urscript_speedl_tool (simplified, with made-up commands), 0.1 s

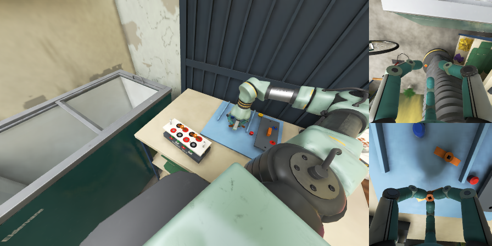R 282 520 459, 0 100 0, 57 0 -82, 14, tips 0 -16 132, 13 7 132, -12 7 132. L -485 326 13, 0 100 -1, -5 1 100, 39, tips 0 28 147, 24 -14 147, -24 -14 147. Base. Head -37 47. Camera 1390, 0 73 68, 100 0 0

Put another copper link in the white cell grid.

right: speedl(in_tool([-0.206, -0.077, -0.089, 0.03, 0.00, 0.48]), a=5)
right: rq_move(255)
right: set_thumb([0.000, 0.000, 0.000])
right: set_index([0.000, 0.000, 0.000])
right: set_middle([0.000, 0.000, 0.000])
left: speedl(in_tool([0.000, 0.000, 0.000, 0.00, 0.00, 0.00]), a=5)
left: rq_move(185)
left: set_thumb([0.000, 0.000, 0.000])
left: set_index([0.000, 0.000, 0.000])
left: set_middle([0.000, 0.000, 0.000])
set_base([0.000, 0.000, 0.00])
set_head([0.00, 0.00])
